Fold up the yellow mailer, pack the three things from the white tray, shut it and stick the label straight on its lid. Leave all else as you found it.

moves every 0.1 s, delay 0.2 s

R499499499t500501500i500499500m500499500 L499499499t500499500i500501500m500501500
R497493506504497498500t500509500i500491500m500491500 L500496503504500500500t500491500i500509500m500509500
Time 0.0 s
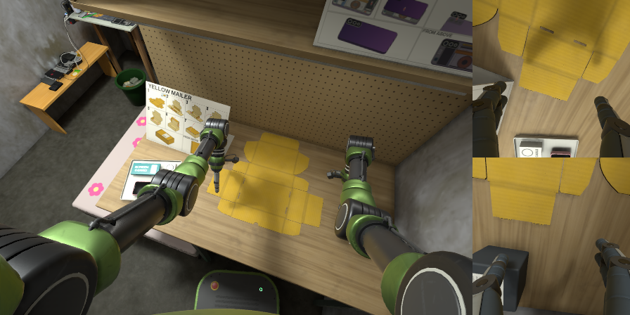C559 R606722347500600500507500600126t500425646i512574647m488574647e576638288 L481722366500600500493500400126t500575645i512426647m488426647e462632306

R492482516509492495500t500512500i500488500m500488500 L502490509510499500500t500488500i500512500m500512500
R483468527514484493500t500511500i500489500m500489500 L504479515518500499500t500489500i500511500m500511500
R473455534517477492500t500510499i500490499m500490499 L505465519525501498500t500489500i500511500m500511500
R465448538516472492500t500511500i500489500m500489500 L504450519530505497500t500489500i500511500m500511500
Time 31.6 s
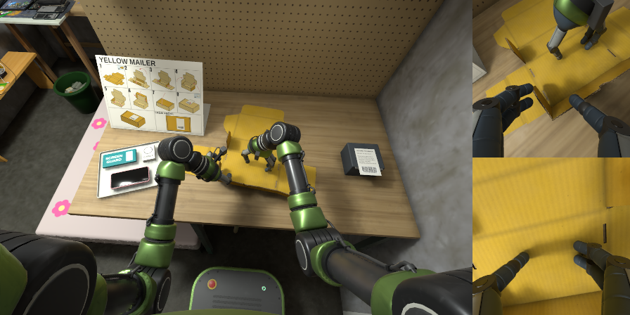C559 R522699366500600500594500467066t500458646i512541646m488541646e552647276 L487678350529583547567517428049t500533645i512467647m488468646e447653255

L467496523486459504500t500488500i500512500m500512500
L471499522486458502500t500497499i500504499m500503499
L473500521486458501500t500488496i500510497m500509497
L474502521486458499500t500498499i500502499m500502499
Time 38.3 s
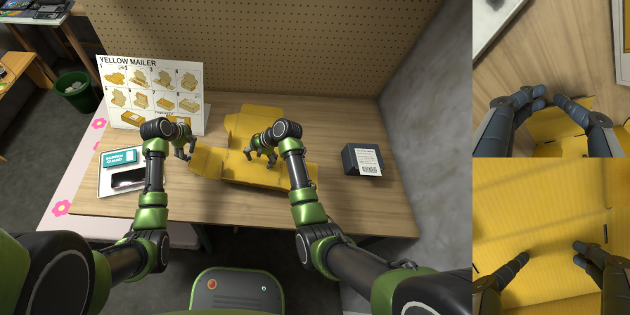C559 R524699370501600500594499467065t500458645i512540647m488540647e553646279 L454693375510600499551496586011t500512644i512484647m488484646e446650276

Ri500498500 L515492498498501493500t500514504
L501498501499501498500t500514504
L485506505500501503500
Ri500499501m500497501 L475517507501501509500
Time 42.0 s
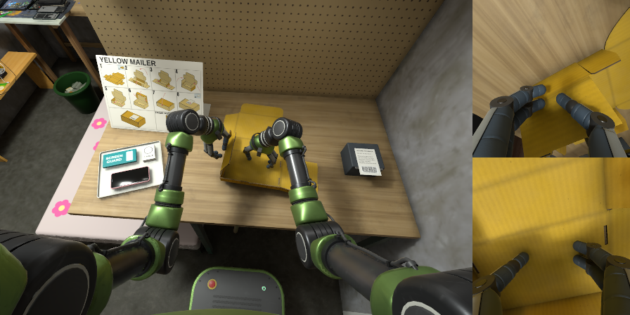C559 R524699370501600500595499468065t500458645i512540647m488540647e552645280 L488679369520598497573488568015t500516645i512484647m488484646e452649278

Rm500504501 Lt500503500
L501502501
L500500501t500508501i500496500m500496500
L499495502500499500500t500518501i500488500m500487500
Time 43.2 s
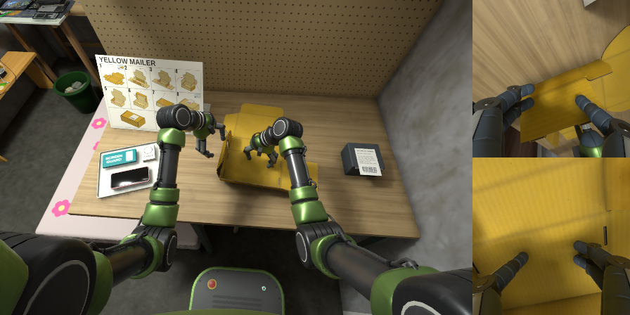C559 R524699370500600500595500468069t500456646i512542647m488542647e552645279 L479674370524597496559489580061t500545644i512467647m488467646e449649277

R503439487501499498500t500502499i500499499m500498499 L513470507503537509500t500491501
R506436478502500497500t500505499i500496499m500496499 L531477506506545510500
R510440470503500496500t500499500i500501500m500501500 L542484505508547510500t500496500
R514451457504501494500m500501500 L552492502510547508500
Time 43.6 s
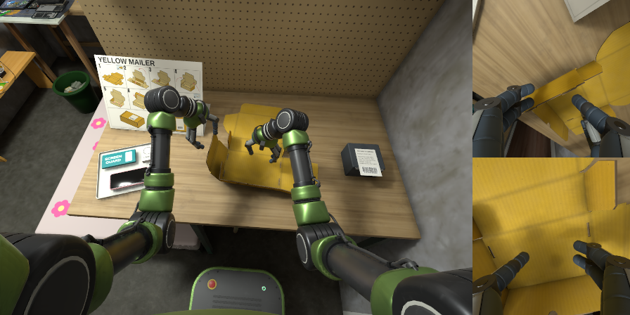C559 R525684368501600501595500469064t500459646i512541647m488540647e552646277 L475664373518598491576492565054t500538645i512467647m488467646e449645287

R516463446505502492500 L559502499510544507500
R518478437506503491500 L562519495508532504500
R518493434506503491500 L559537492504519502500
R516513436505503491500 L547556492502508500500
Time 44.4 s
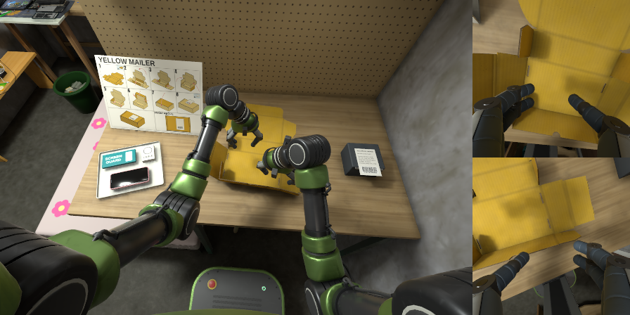C559 R535670332518597514593488464066t500458646i512541647m488540647e557653240 L509680372499600499600501496050t500535645i512467647m488467646e463640293

R500525489 L501535499
R500515494 L500531499
L499530499
L499522499
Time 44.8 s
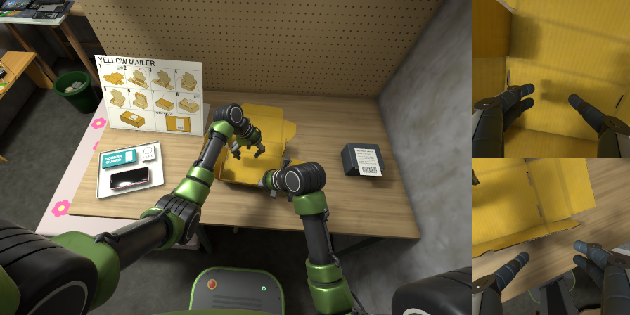C559 R536681326520597514592486463066t500458646i512541647m488540647e559652231 L511696372500600500600500497050t500535645i512467647m488467646e463641292

hold
R500501500
hold
Lt500500501m500501501
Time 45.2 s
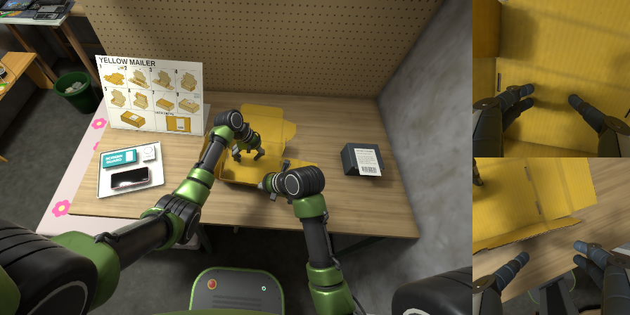C559 R536682326520597515592486463066t500458646i512541647m488540647e559652233 L512700374500600501600500497050t500534645i512467646m488467646e463641294

L498513498
hold
Li500501501
R500501503 Lm500501502
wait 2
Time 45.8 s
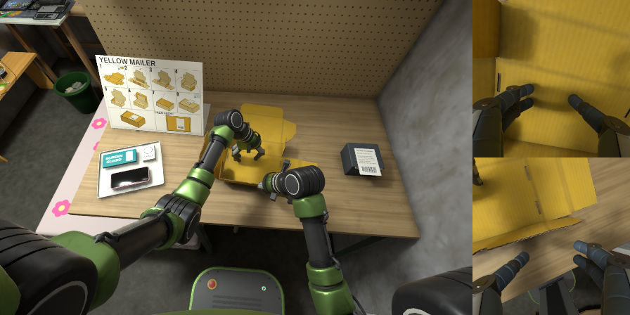C559 R536682326520597515592486463066t500458646i512541647m488540647e559652232 L512699374500600501600500497050t500534645i512467646m488466646e463641294

Li500501502m500501502
hold
hold
Lt500500501i500500501
R500506504
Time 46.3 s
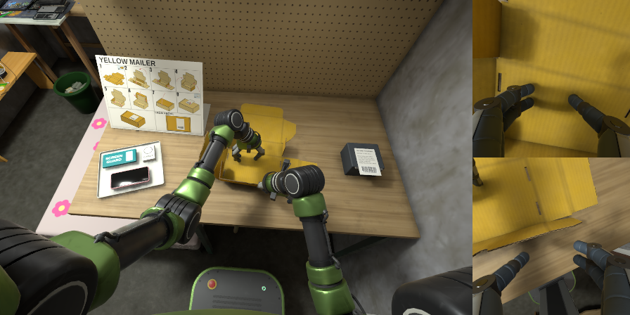C559 R536682327520597515592486463066t500458646i512541647m488540647e559652233 L512699374499600501600501497050t500534645i512467647m488467647e463641294

R501516509
R502524513 L499514498
R503524514
R506518514500499500500
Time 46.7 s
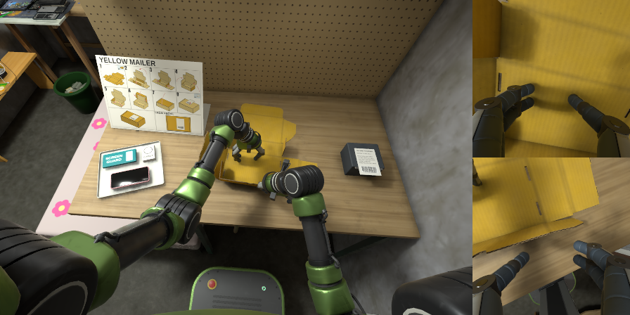C559 R537685328520597514592486463066t500458646i512541647m488540647e559653234 L512699374500600501600500497050t500534646i512467647m488467647e463641294

R512510514500496500500 Lt500501501
R516504514501490500500 Lm500501501
R517502514503482499500
R513501514505477498500
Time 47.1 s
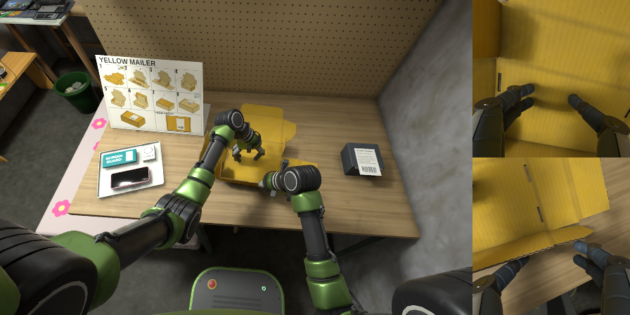C559 R539690332520597515593486465066t500458646i512541647m488540647e558653236 L512699374500600501600500497050t500534646i512467647m488467647e464641294

R508501512507477498500 Li500501500
R504502509508478498500
R502502507509480498500
R500502508512478498500i500499500 Lt500502501
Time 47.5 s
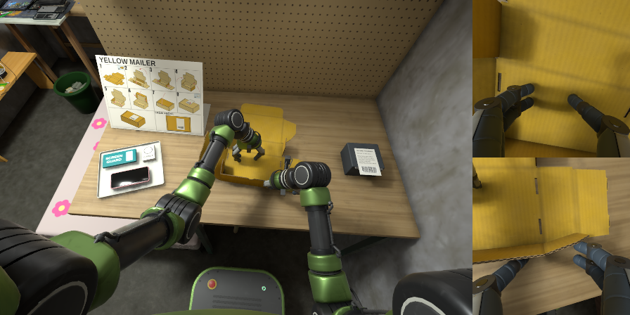C559 R543691337516595526598486490066t500458646i512541647m488540647e557653237 L512699374500600501600500497050t500533646i512467647m488466647e463641294

R498502510516473500500
R495503511519470501500 Lt500502500m500502500
R492503511518470502500 Li500501500
R488502511513473503500
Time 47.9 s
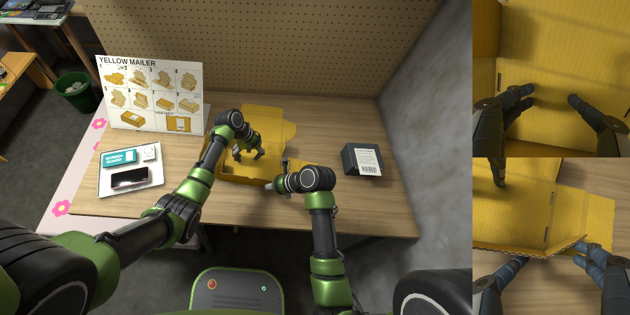C559 R543691340508590544598484516066t500458646i512541647m488540647e557653233 L512699374500600501600500497050t500533646i512467647m488466647e463641294

R485501511507476502500 Lt500502501
R480500511501482500500
R475499510495491497500i500499499
R470499508488500495500 Lt500503501
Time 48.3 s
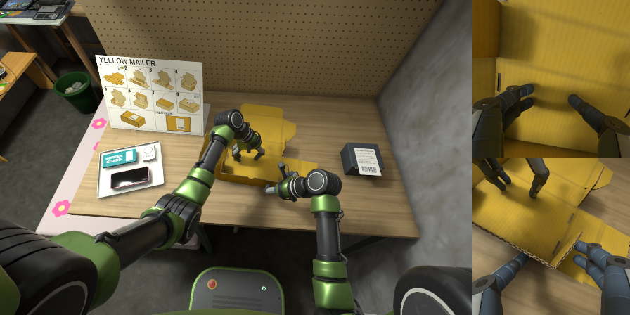C559 R538692344489582556589483543066t500458646i512541647m488540647e556653236 L512699374500600501600500497050t500534645i512467646m488466646e463641294

R469498507483509494500
R470497506481515493500i500499500 Lm500503501
R473497505481519494500
R476498503484520496500
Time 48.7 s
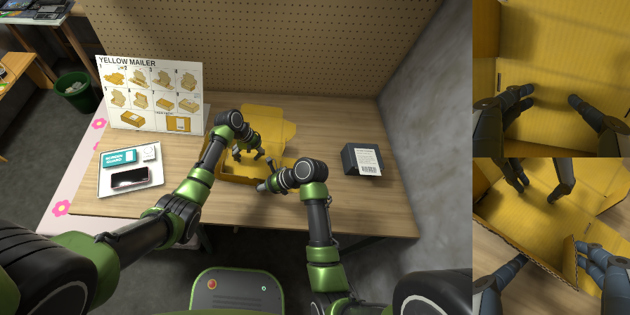C559 R530691346492588546587483546066t500458646i512541646m488540647e557653244 L512699374500600501600500497050t500534645i512467646m488466646e463641294

R480498501488520498500i500500501
R485499500492516499500 Li500502501
R492500500496510500500m500498500
R500500501500501501500m500497500 Lm500503502
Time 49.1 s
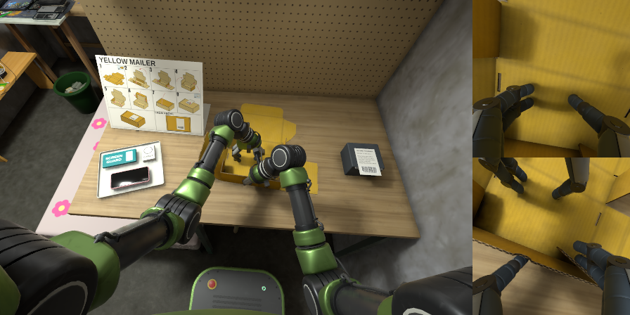C559 R522691346506596528595485529067t500458646i512541646m488543647e554652253 L512699374500600501600500497050t500534645i512467646m488467646e463641294

R509501503503491501500
R516502503508484502500
R521503501513481503500m500497500
R525500498517481504500t500503500 Lt500502501
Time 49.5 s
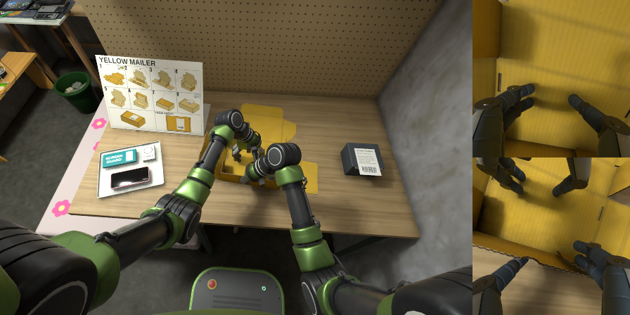C559 R521691346507596526596486526067t500457646i512541647m488542647e554652254 L512699374500600501600500497050t500534645i512467647m488467647e463641294

R528491497519481506500
R527480496518485507500t500503500 Li500500501m500502501
R523469497515491506500t500503500m500500499 Lm500502501
R516469498511496504500m500501500
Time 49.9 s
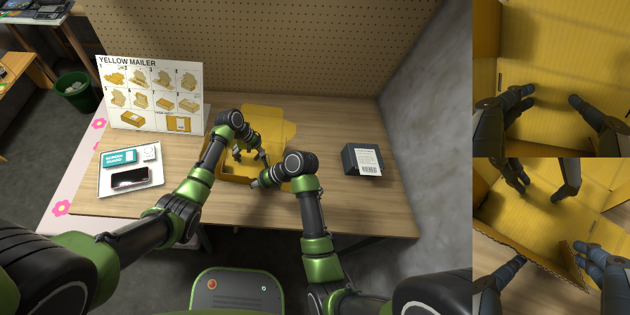C559 R530689346492589545587484546066t500457646i512541647m488539647e557653243 L512699374499600500600501497050t500534645i512467647m488467647e464641294

R508479500m500502500 Lm500502501
R503491500
Rt500499500 Li500501500
Li500501500
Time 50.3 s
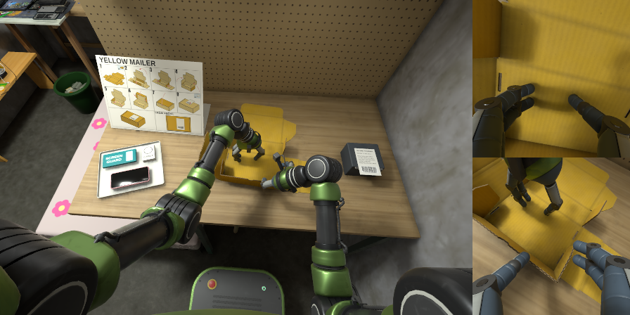C559 R535680345485582555585482549064t500459646i512541647m488540647e557653240 L512699374499600501600501497050t500534646i512467647m488467647e463641294

Li500500499
Li500500499
Li500500501
R502495507498502500500t500508500i500493500m500492500 Li500500501m500502501
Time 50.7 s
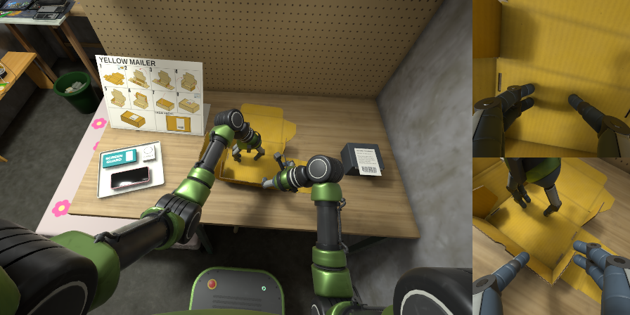C559 R535679345485582555585482549065t500458646i512541647m488541647e557653240 L512699374500600500600500497050t500534645i512467646m488467647e463641294

R507483519495506499500t500512500i500488500m500488500
R512474535488513499500t500512500i500488500m500488500 L499510498
R517472549479522498500t500512500i500487500m500488500 L499502498
R520477558472529499500t500507499i500495499m500495499 L500497491504500499500i500499500
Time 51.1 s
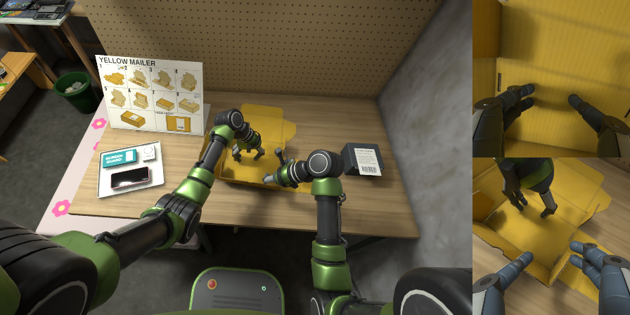C559 R537675350489585552588484544046t500468646i512531647m488531647e557653248 L512699374500600501600500497050t500534646i512467647m488467647e463641294

R521483561468533502500t500502500i500497500m500498500 L501496477515500497500t500502501i500499500
R520491559468534505500t500505499i500495499m500496499 L501498466521500496500m500501500
R520502556469533507500t500513496i500489497m500490498 L499504465517500497500t500499500
R518515551474528508500t500502500i500498500m500499500 L498510474t500498499
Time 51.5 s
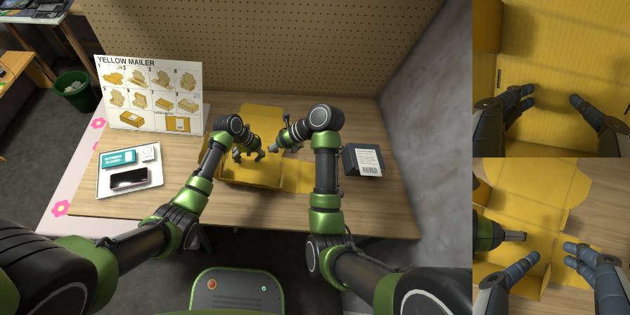C559 R543670366501597524598495518034t500474645i512526647m488526646e557648271 L512698368501600510600499497052t500536646i512467647m488468647e462644286

R515527542482521507500t500497501m500500501 L498516486m500498500
R511532531489513505500m500503501 L498519493
R506531520495507503500 Lm500496502
R503523511 Lm500495504
